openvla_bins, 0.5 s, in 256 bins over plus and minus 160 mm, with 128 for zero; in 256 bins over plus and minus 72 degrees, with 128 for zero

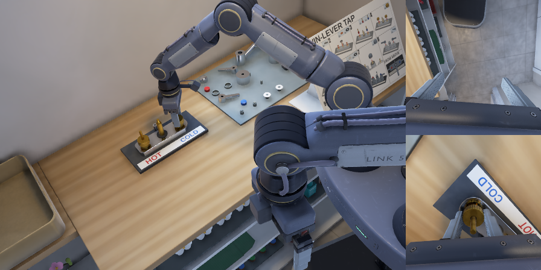R -87 -56 1359, 14 69 71, -6 72 -69, 38. L 130 161 652, 14 69 71, 35 64 -69, 110. Base. Camera 974, -14 -69 -71

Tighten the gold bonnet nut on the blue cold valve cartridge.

128 128 128 142 198 199 66 128 128 128 128 128 128 255 128 128 128
